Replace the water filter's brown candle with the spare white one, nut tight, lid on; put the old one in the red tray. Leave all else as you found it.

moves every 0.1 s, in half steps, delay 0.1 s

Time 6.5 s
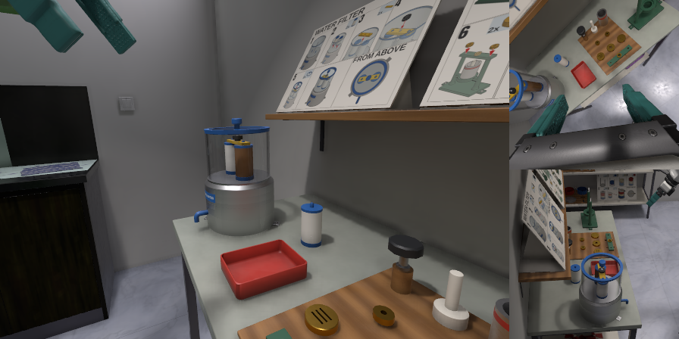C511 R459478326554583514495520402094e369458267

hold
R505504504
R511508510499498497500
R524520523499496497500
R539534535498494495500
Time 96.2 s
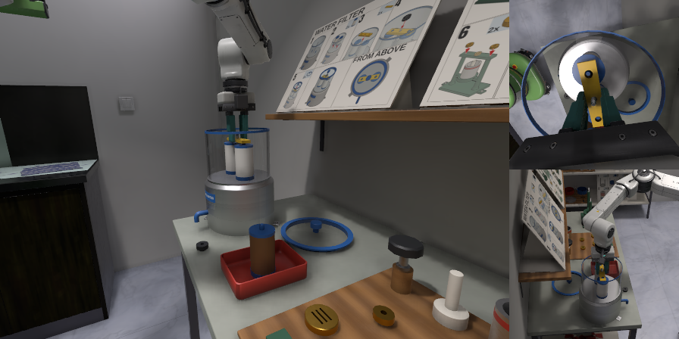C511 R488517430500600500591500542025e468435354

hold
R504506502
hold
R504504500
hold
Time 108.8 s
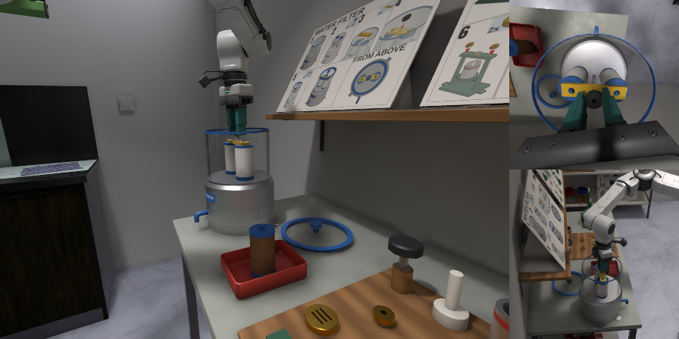C511 R488512430500600500437500578028e468434353

R500510500
R500510500
R498506499
hold
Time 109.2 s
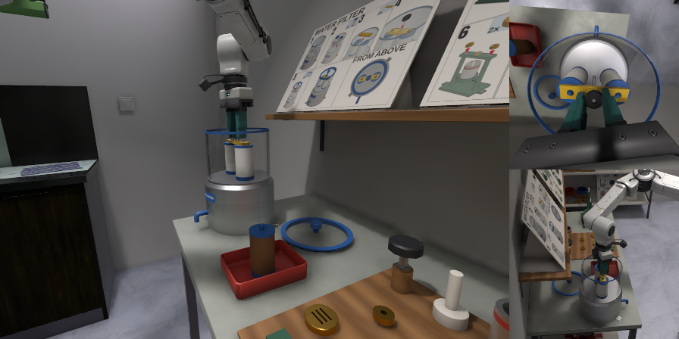C511 R488515430500600500437500578029e468435353

R500500500
hold
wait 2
R500500500500508500500
R500500500500544500500
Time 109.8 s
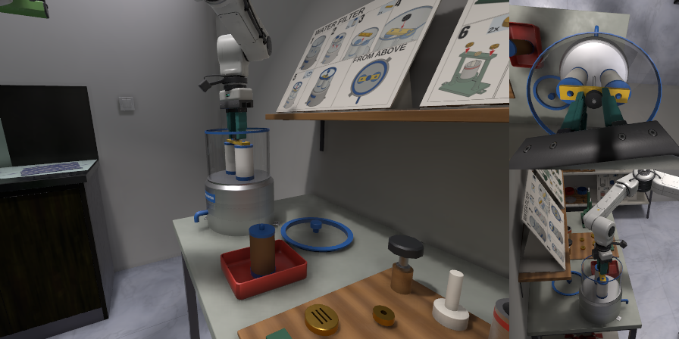C511 R488515430500600500437500578028e468435353

R500500500500586500500
R500500500500608500500
R500500500500612500500
R500500500500614500500
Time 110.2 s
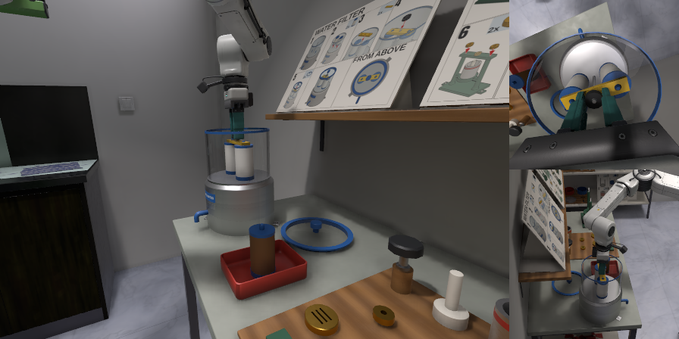C511 R488515430500600500493500600028e468433353

R500500500500614500500
R500500500500612500500
R500500500499612502500
R500500500499614502500
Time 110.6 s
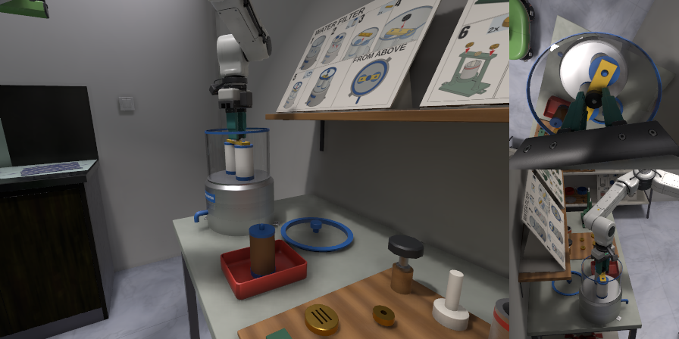C511 R488515430500600500567499574028e468431354

R500500500500614500500
R500500500500614500500e497480510
R500500500500614500500
R500500500500612500500
